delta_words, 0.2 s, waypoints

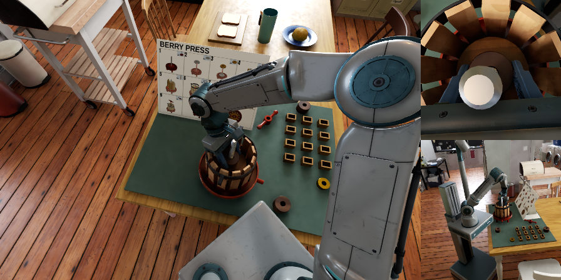R 66 600 269, 34 88 -32, -68 0 -74, 53. Base. Head 52 61. Camera 764, 0 87 49, 100 0 0

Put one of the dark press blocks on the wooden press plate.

R down 4 near 1 open 12 B500500500
